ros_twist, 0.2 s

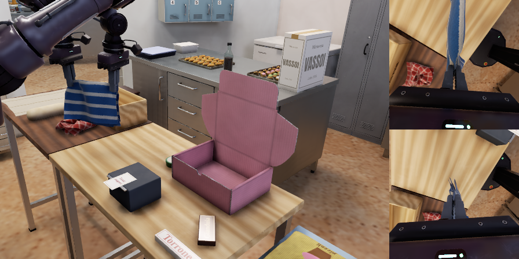R 494 -104 272, -2 8 -100, -98 -22 0, 3. L 450 58 271, 1 -9 -100, -97 -23 1, 4. Base. Camera -240 -893 603, 77 49 -41, 55 -84 3

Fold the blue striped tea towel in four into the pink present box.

right_twist: {linear: {x: -0.052, y: 0.010, z: -0.003}, angular: {x: -0.01, y: -0.01, z: -0.81}}
right_gripper: {position: 0.006}
left_twist: {linear: {x: 0.088, y: 0.038, z: 0.003}, angular: {x: 0.00, y: 0.02, z: -0.84}}
left_gripper: {position: 0.003}
cmd_vel: {linear: {x: 0.000, y: 0.000}, angular: {z: 0.00}}
